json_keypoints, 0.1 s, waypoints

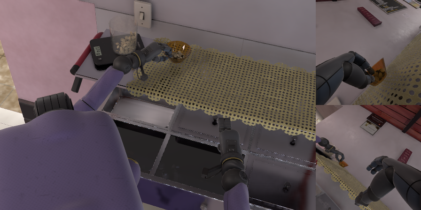R 510 140 1337, 25 72 -64, 21 61 77, 70, tips 16 -3 106, 26 83 106, 7 83 106. L 488 620 1277, 71 26 -65, -62 -22 -76, 0, tips 17 -32 105, 26 -47 106, 7 -47 106. Camera 44 -616 2379, 22 65 -73, 95 -30 2
{"right": {"points": [479.3, 52.9, 1414.7, 500.1, 112.0, 1302.8, 519.3, 167.0, 1372.0], "thumb": [16.3, -3.0, 105.7], "index": [26.3, 83.0, 106.4], "middle": [7.2, 83.0, 106.4]}, "left": {"points": [402.2, 589.3, 1355.3, 481.5, 618.2, 1269.3, 493.8, 622.5, 1284.4], "thumb": [17.3, -32.4, 105.2], "index": [26.3, -47.1, 106.2], "middle": [7.2, -47.1, 106.2]}}

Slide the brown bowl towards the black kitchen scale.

{"right": {"points": [477.8, 53.3, 1415.0, 499.5, 112.4, 1303.4, 519.2, 166.8, 1372.4], "thumb": [16.4, -2.9, 105.8], "index": [26.3, 83.2, 106.4], "middle": [7.2, 83.2, 106.4]}, "left": {"points": [401.0, 603.6, 1343.1, 479.9, 633.5, 1257.2, 492.6, 638.1, 1272.9], "thumb": [20.3, -56.7, 93.5], "index": [26.3, -30.1, 96.1], "middle": [7.2, -38.8, 102.1]}}
